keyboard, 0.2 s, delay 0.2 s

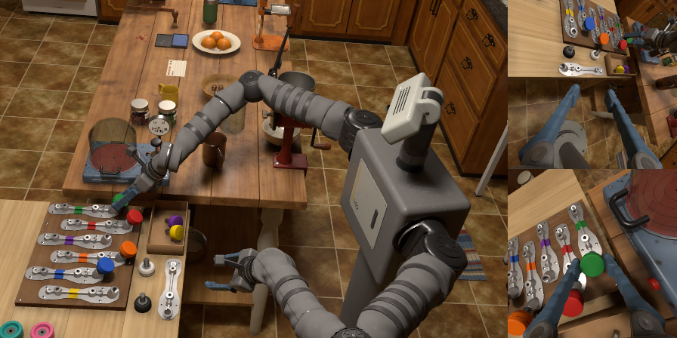R -302 1333 1370, -62 78 1, 22 16 96, 46. L 10 1224 1010, -52 70 48, 27 -40 87, 53. Camera 1346, 6 65 76, 100 -9 0

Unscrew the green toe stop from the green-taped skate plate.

R> i14 q20 x9
